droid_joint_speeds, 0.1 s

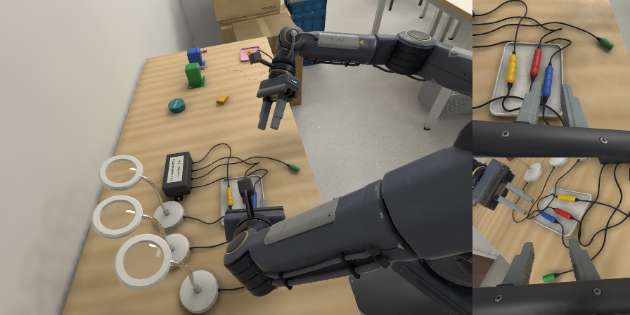R joints -11 85 79 38 142 -80 148, 515 244 121, -38 75 -54, 86 7 -51, 42. L joints 61 10 8 110 48 57 53, 392 407 61, 62 -48 -62, -63 -78 -2, 23. Torso joints 378. Camera 128 578 576, 59 -33 -74, -62 -77 -15

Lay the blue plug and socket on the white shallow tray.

[0.00, 0.00, 0.00, -0.01, 0.00, 0.00, 0.00, 0.61, 0.29, -0.61, -0.27, 0.25, 0.09, 0.38, -0.17, 0.64, 0.000]
